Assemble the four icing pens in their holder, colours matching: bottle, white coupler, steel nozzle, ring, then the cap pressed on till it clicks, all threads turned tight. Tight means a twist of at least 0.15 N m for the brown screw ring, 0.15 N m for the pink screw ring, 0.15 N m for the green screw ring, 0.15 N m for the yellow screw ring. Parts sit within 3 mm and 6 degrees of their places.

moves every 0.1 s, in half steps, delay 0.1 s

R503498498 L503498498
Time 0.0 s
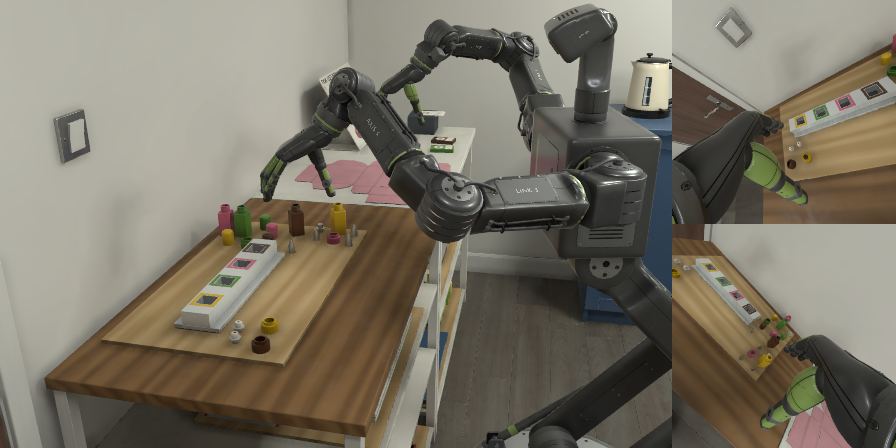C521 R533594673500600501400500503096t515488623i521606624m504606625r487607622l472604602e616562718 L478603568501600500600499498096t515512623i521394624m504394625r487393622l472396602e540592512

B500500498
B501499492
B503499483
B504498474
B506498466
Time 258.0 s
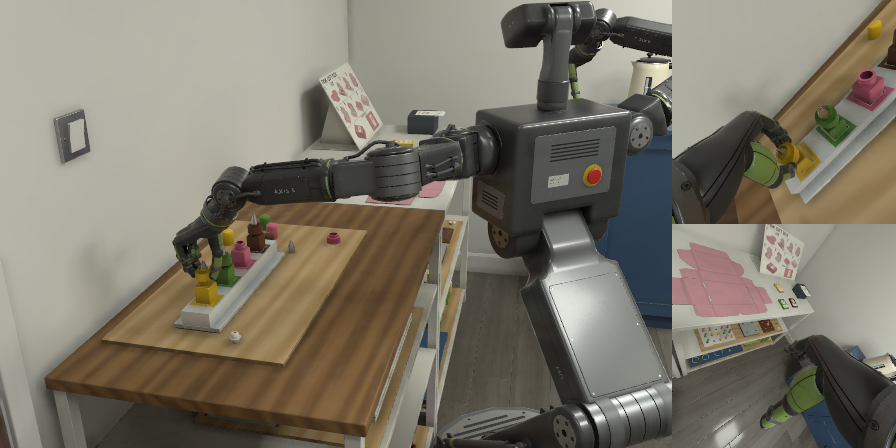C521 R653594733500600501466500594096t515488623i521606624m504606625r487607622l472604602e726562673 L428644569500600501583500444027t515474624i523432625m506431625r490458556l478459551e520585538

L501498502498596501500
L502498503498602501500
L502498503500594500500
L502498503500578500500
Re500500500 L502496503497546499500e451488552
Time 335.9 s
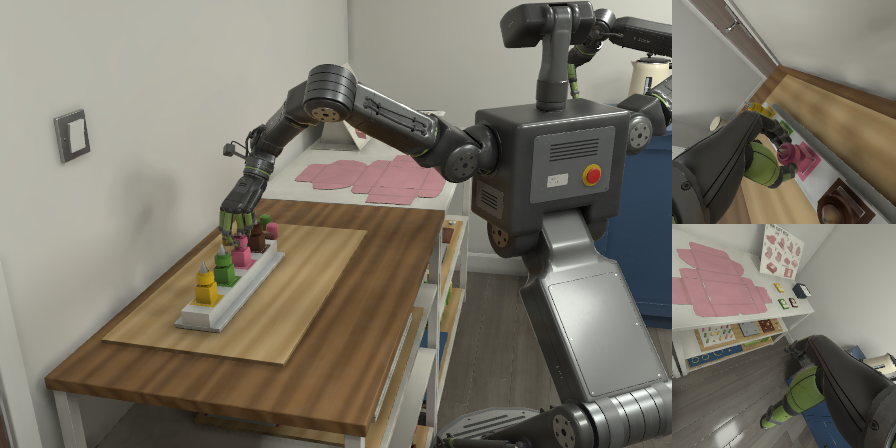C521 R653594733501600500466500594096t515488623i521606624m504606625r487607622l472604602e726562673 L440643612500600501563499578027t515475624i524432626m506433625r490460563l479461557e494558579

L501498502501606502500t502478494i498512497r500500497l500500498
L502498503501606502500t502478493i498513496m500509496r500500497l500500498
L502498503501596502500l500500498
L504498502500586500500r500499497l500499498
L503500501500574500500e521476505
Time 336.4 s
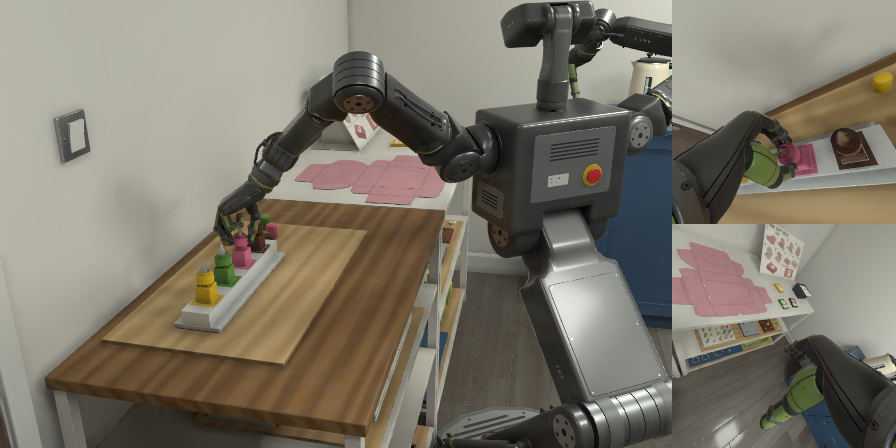C521 R653594733501600501466500594096t515488623i521606624m504606625r487607622l472604602e726562673 L441643612500600500600500495027t515475624i524432626m507433625r490460559l479460553e507551566

L501498502500560500500
L499498503501546502500t502478494r500499499l500499499e505516475
L498498504501542502500
L500498500500542500500
L500498500498546501500m499509497r499498499l500499499
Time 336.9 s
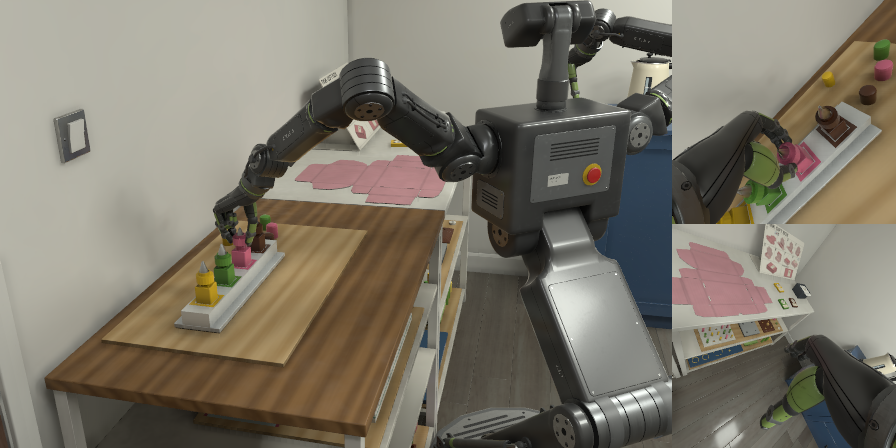C521 R653594733501600500466500594096t515488623i521606624m504606625r487607622l472604602e726562673 L440643612500600501585500448027t515475624i524432625m507433625r490459557l478459552e510554560

L501500502498558501500
L502500503498566501500
L502498506498574501500
L501498504498586501500
L502500503500598500500
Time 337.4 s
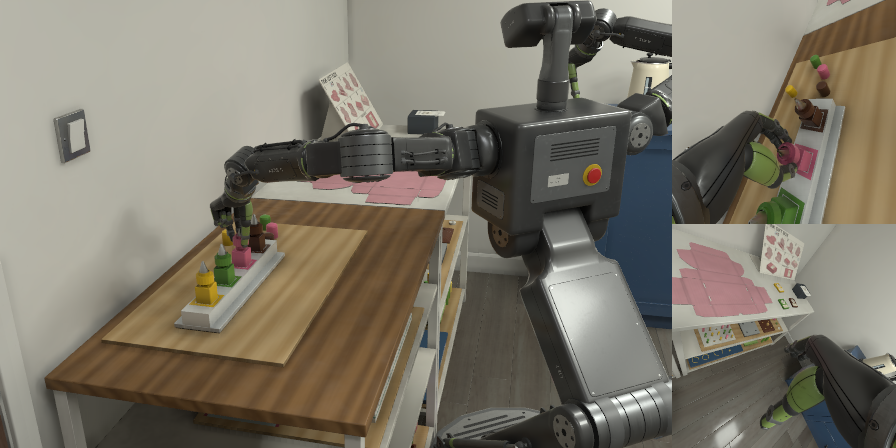C521 R653594733500600501466500594096t515488623i521606624m504606625r487607622l472604602e726562673 L441644612500600500542500409027t515475624i524432625m506433625r490457556l478458551e509579547

L501500502500604500500
L501498502498606501500
L502498503499594503500
L504498502500574500500
L503498501500544500500
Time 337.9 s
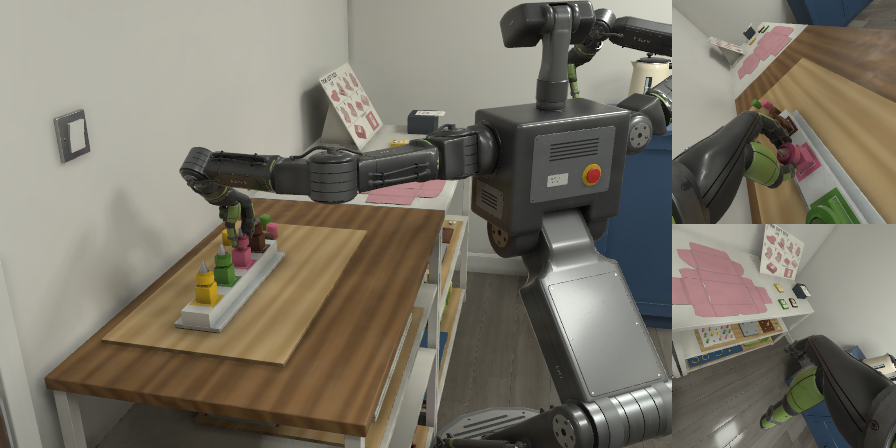C521 R653594733501600501466500594096t515488623i521606624m504606625r487607622l472604602e726562673 L441644612500600501456501410027t515475624i524432625m506434625r490457556l478458551e494593559

hold
hold
hold
L501498502497496499500t502483496i498510498m500506498
L501498502498492501500t500494499i499503499m500502499
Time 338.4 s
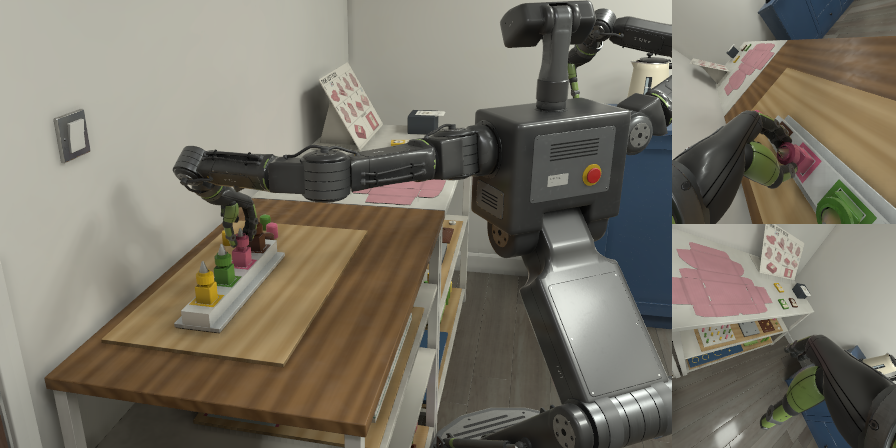C521 R653594733501600501466500594096t515488623i521606624m504606625r487607622l472604602e726563673 L441644612500600501445501416027t515475624i524432625m506434625r490457556l478458551e491593564

L501498502500476500500t500501500i500499500m500499500
L503498501500458500500t500503500i500497500m500497500
L503498501500428500500t501505500i500495500m500495500
L501498502500404500500t501507500i500492500m500491500r500502504l501502503
L501498502500394500500i500494500m500493500r500501504l501503504
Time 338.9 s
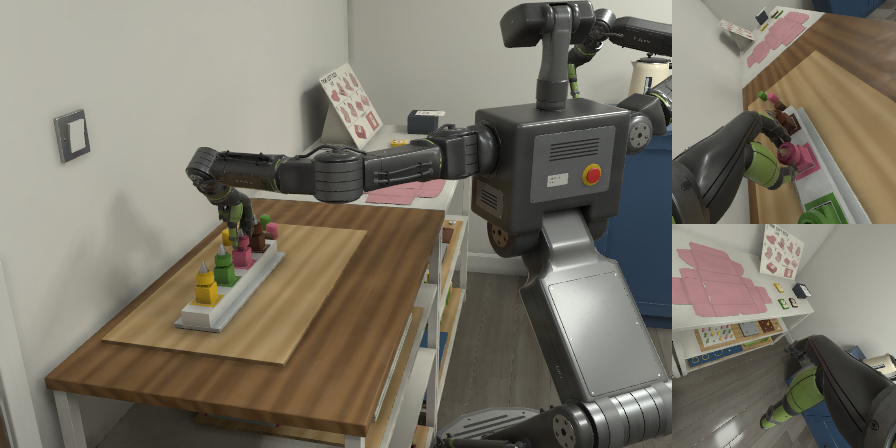C521 R653594733501600501466500594096t515488623i521606624m504606625r487607622l472604602e726562673 L441644612500600500485500401036t515479625i524428626m506429625r490457556l478458551e496592556

L501498502500396500500t500503500i500497500r500502507l500501504
L501496502500406500500l501502503
L501496502501420502500t500499500r500500504l501502503e531408503
L499498503501428502500r500500502l501501503
L499498503502440499500r500500502
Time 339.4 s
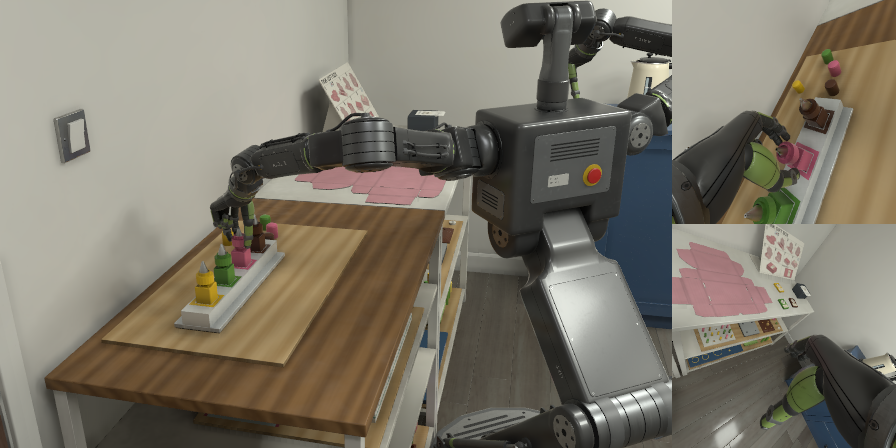C521 R653594733501600501466500594096t515488623i521606624m504606625r487607622l472604602e726562673 L441644612500600499565499424045t515483625i524423626m506423625r490459564l479462557e510575548

L501498504502452499500r500500502
L499498503500456500500l500500501
L499498503500458500500r500500501l500500501
L501500502502460499500e494440569
L502500503502456499500
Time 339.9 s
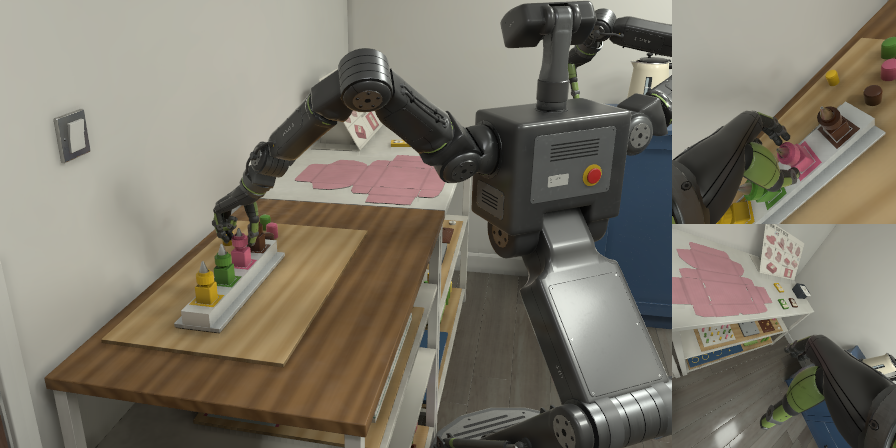C521 R653594733501600501466500594096t515488623i521606624m504606625r487607622l472604602e726562673 L440643612500600500591500458044t515483625i524423626m506423625r490459566l478461559e510550564

L500500500500442500500
L497498499500432500500
L496496501500422500500
L498498501500408500500
L499500503500396500500e455516552
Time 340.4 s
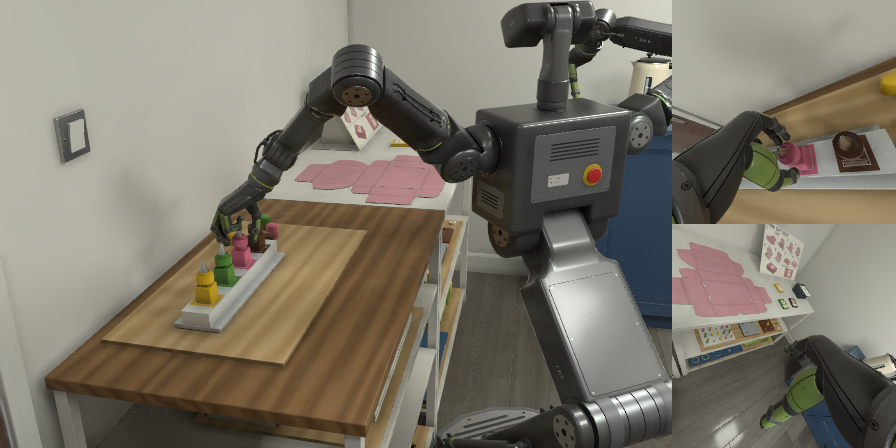C521 R653594733501600501466500594096t515488623i521606624m504606625r487607622l472604602e726562673 L440643612500600500599500517044t515483625i524423626m506423625r490459566l478461559e506549570

L501500502499390498500
L501500502499390498500
L500498500499390498500
L502500499499394498500
L503500498499408498500e464540539
